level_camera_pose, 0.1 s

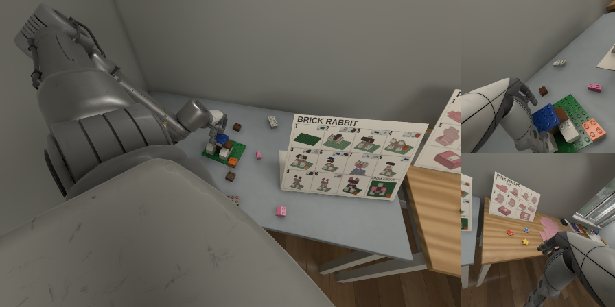R 657 411 -78, 0 100 0, 83 0 56, 104, tips 9 -10 133, 25 112 135, 7 113 135, -11 113 131. L -46 662 552, 3 100 -1, -41 0 -91, 39, tips 13 -13 128, 16 -89 130, 6 -47 80, -11 -43 71. Base. Head 55 55. Camera 766, 0 82 57, 100 0 0
R664603231500600500583500556104t500500500i500500500m500500500r500500500 L488665388503600499459500409039t500500500i500500500m500500500r500500500 B500500500 E500500

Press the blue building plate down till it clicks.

L489662388503600499459500409038r500500499
